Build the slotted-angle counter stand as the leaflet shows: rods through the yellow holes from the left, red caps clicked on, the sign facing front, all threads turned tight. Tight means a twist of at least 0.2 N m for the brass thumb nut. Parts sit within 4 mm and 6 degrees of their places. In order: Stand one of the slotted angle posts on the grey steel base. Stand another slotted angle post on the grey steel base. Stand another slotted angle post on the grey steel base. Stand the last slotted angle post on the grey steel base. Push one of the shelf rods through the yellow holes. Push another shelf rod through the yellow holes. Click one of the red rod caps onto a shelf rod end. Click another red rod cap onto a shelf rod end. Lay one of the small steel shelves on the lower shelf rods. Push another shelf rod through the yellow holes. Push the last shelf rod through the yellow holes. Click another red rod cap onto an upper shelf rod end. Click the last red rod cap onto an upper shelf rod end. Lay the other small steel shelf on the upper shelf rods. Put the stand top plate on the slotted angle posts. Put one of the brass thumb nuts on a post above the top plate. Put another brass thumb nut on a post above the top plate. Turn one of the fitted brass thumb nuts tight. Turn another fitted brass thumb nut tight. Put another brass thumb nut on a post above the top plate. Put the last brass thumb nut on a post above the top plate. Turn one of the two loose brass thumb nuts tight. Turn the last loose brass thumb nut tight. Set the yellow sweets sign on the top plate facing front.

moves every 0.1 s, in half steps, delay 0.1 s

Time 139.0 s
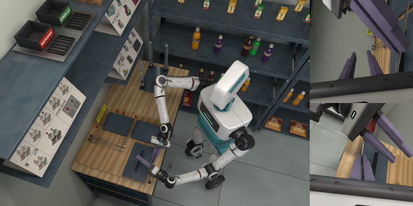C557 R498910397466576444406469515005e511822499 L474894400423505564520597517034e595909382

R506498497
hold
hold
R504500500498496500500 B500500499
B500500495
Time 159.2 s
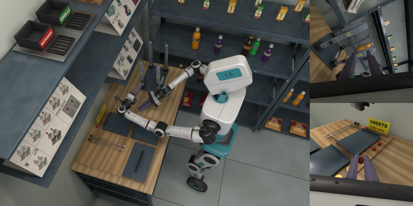C557 R473916506420547463469520593017e587873575 L477871531547505588525403492034e513874440

R544494536475520489500
R546496535477520488500
R546496535479520488500
R544496536477520490500
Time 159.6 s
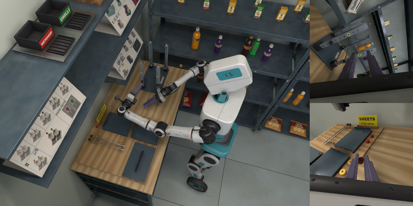C557 R483915514418548467487539591017e599879581 L477871531547505588525403492034e513874440

R544496536477520490500e551516523
R544496534479520490500e546508521
R533496527483516492500e536506514
R522498518487510493500
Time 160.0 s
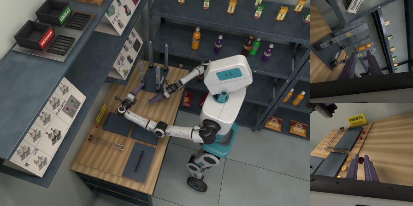C557 R493914521417548472503554584017e609882585 L477871531547505588525403492034e513874440

R511500509
hold
R500500498500500500500
hold
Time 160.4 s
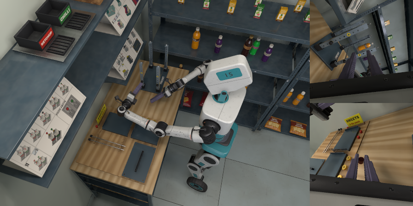C557 R494914522417549472505556582017e610882586 L477871531547505588525403492034e513874440

B500500501
B500500511
B500500528
R498500498 L498500496 B500500544
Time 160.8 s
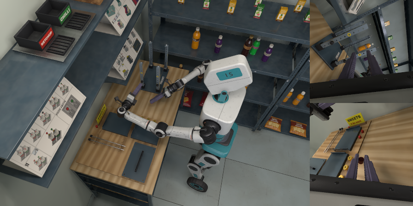C557 R492914517419549468502556583017e605882585 L474871526543505590525403494034e514874435

L497500494 B500500550
R500500498 B500500545
B500500531
L502500504 B502500513
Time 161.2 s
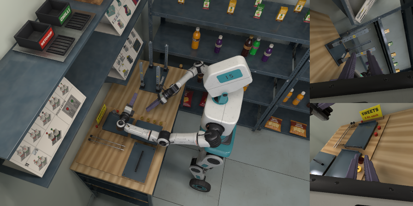C557 R486914499423549458491556582017e589882582 L467871505531505595526403497034e519874421

R500500504 L503500506 B511500501
B526500498
B538500499
B543500500
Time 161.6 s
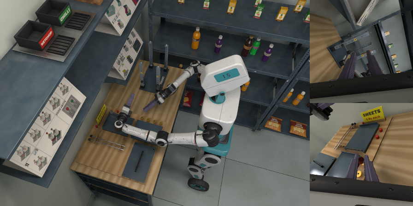C557 R476914502423549458491556582017e580882585 L458871508531505595526403497034e509874424

B538500500
B524500500
hold
hold
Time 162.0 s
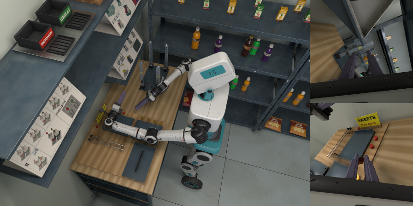C557 R465915506424549458491556582017e569882589 L446872512531505595525403497034e498874428

hold
hold
hold
hold
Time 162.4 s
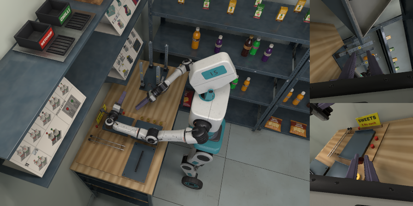C557 R466914506424549458491556582017e569882589 L447871512531505595525403497034e499874428

hold
R505464528503514494500 L515510508500502516500
R510428555507528487500 L528522519497504530500
R516412561512532485500e479448514 L535524523496504535500
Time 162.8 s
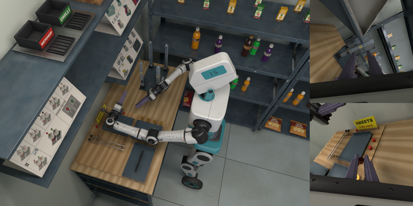C557 R467906512422553467502555584017e569879590 L451874514531510594537407497034e500878427

R518408556515532486500e466438506 L534522521498504534500
R522406552518530484500 L532524521498506534500
R526408552518526482500 L532524521496506537500
R535416561518522480500 L532524521496504537500
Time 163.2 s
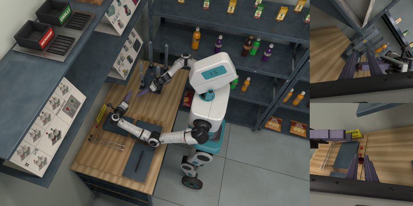C557 R472886524424564491526543587017e561864590 L458879518531521593561421498034e504885426

R540424570516520478500 L530524521498504534500
R543434580512518479500 L531522523498506534500
R543444588508518479500 L529522523498506534500
R538442591506516485500 L526524521498504534500
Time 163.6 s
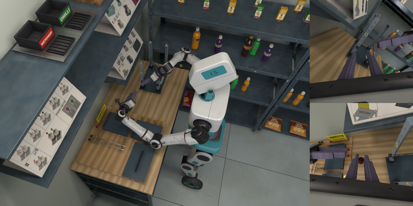C557 R481871541435575507544530585017e562852593 L465884523527531591580440497034e507890425

R528436590507514491500 L524524522498504534500
R517432587508514499500 L521522524496504535500
R507430586507516505500e532464519 L519522524496504535500e513514507
R497428587503516514500 L517522524498506534500
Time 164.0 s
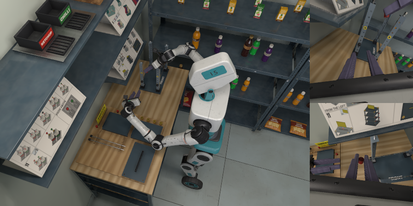C557 R485856560437576518553525581017e569843598 L469889529520540590593464496034e510894425

R491426587500516520500 L515522527498506534500
R483430590497518524500 L511522527496504535500
R479436591493518529500 L509522527496504535500
R482442594493522529500 L507522527498504534500
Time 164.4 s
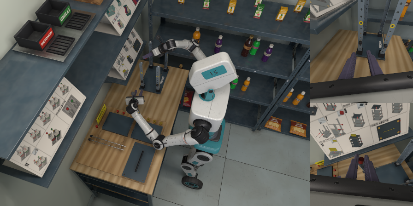C557 R482840580428564525558537573017e577842602 L472894535511546588599490492034e511896426

R486448600495526525500 L505520528498504536500
R493462605496528519500 L503520528498504536500
R499478609495530513500 L501520528496504535466
R508502612494532505500 L499520530496504535500
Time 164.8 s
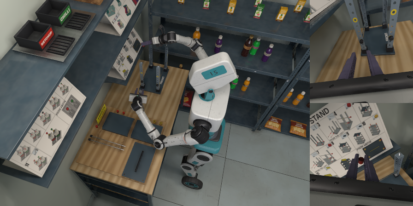C557 R480832604426555538566549557017e582842604 L473899541501550587598518489034e513897427

R517522609494530497500 L495520533498506534500
R525540602493528491500 L495520531498506534500e508508515
R532554593493528487500 L495518531498504534500
R537566585490526483500e515504504 L497518530498504534500
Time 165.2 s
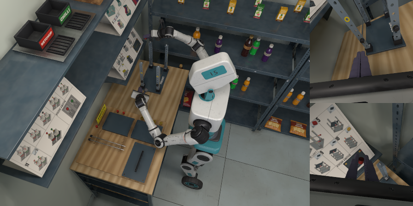C557 R486840626439562549579547538017e585844605 L472903548491551586589543484000e514898430

R542572578488522481500 L495520531496504537500
R544578570486518481500 L495520531496504537500
R541584560482516484500 L495518531497504532500
R533592545477512490500 L496514523499502524500
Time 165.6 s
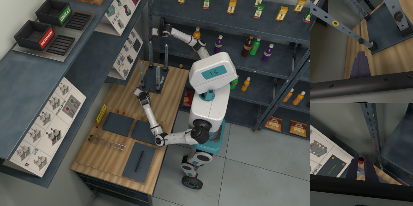C557 R495858642456575549590539521017e589846606 L471907555480549585573565480000e515898433

R525596530471508495500 L497508514500500516500
R515594512468502501500 L501504506499500508500
R504590496467498510500
R501582488465496512500
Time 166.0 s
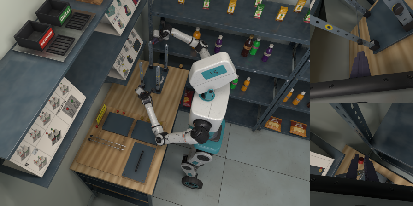C557 R499879646456584531590543509017e595852607 L471909557476548585568571479000e516899434

R499574486463494512500
R497568486465494514500
R494562485467496515500
R495556486465496516500
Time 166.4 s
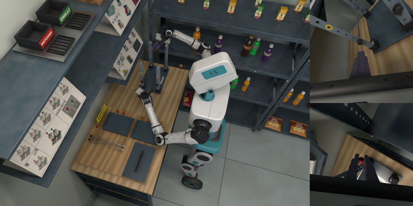C557 R498895642447584506584554499017e600857607 L471909557476548585568570479000e516899434

R495550488465496516500
R495544490467496515500
R495540492467496515500
R495534494465498516500
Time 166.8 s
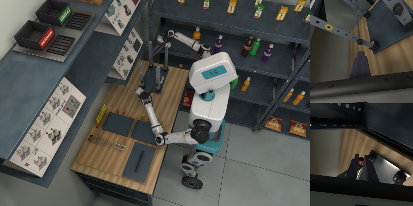C557 R497905640437576483578562486017e599862606 L471909557476548585568570479000e516899434

R496528496469498513500
R498518498483498508500
hold
hold
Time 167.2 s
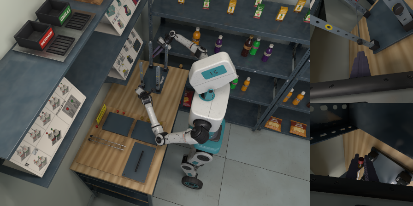C557 R496909640432568472573564477017e594865605 L471909557476548585568570479000e516899434

hold
R500500500
hold
R500500498 L501500506
R500500496498500500500 L503500514
